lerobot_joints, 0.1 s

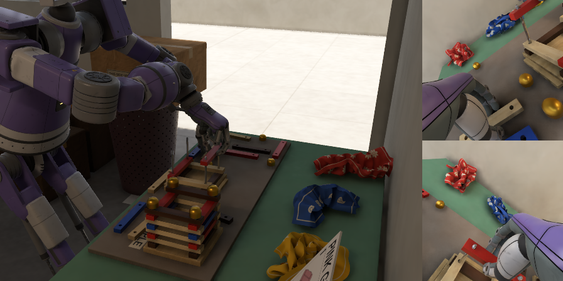R joints 103 18 -93 103 41 -83 87, 515 40 127, 0 0 -100, 100 3 0, 15, tips 15 32 124, 23 62 125, 6 62 125, -10 42 56. L joints 43 61 -47 126 21 -67 61, 427 224 28, 0 1 -100, -100 0 0, 28, tips 15 -25 124, 24 -68 125, 7 -68 125, -10 -40 66. Torso joints 444. Base. Camera 922 -1007 634, -34 85 -39, 93 37 1
{"right_j1.pos": 103.3, "right_j2.pos": 18.1, "right_j3.pos": -93.0, "right_j4.pos": 102.8, "right_j5.pos": 41.1, "right_j6.pos": -83.2, "right_j7.pos": 87.4, "right_grip.pos": 15, "right_thumb_x.pos": 14.9, "right_thumb_y.pos": 32.0, "right_thumb_z.pos": 123.9, "right_index_x.pos": 23.2, "right_index_y.pos": 61.8, "right_index_z.pos": 125.4, "right_middle_x.pos": 6.3, "right_middle_y.pos": 61.6, "right_middle_z.pos": 125.2, "right_ring_x.pos": -9.9, "right_ring_y.pos": 42.4, "right_ring_z.pos": 55.7, "left_j1.pos": 43.2, "left_j2.pos": 61.0, "left_j3.pos": -47.3, "left_j4.pos": 126.2, "left_j5.pos": 21.1, "left_j6.pos": -67.2, "left_j7.pos": 60.8, "left_grip.pos": 29, "left_thumb_x.pos": 14.8, "left_thumb_y.pos": -25.3, "left_thumb_z.pos": 124.4, "left_index_x.pos": 24.2, "left_index_y.pos": -67.9, "left_index_z.pos": 125.4, "left_middle_x.pos": 6.7, "left_middle_y.pos": -68.3, "left_middle_z.pos": 125.5, "left_ring_x.pos": -9.9, "left_ring_y.pos": -40.3, "left_ring_z.pos": 65.6, "t1.pos": 444.3, "forward.pos": 0.0, "left.pos": 0.0, "turn_left.pos": 0.0}

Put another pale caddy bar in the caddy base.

{"right_j1.pos": 103.0, "right_j2.pos": 18.1, "right_j3.pos": -93.1, "right_j4.pos": 102.7, "right_j5.pos": 40.9, "right_j6.pos": -83.0, "right_j7.pos": 87.4, "right_grip.pos": 0, "right_thumb_x.pos": 14.9, "right_thumb_y.pos": 50.0, "right_thumb_z.pos": 117.9, "right_index_x.pos": 22.1, "right_index_y.pos": 51.8, "right_index_z.pos": 122.4, "right_middle_x.pos": 5.5, "right_middle_y.pos": 52.2, "right_middle_z.pos": 121.8, "right_ring_x.pos": -9.9, "right_ring_y.pos": 43.2, "right_ring_z.pos": 55.7, "left_j1.pos": 43.2, "left_j2.pos": 61.0, "left_j3.pos": -47.3, "left_j4.pos": 126.2, "left_j5.pos": 21.1, "left_j6.pos": -67.2, "left_j7.pos": 60.9, "left_grip.pos": 25, "left_thumb_x.pos": 14.8, "left_thumb_y.pos": -28.3, "left_thumb_z.pos": 124.4, "left_index_x.pos": 24.2, "left_index_y.pos": -64.9, "left_index_z.pos": 125.4, "left_middle_x.pos": 6.7, "left_middle_y.pos": -65.3, "left_middle_z.pos": 125.5, "left_ring_x.pos": -9.9, "left_ring_y.pos": -40.7, "left_ring_z.pos": 64.8, "t1.pos": 444.3, "forward.pos": -0.1, "left.pos": 0.0, "turn_left.pos": 0.0}
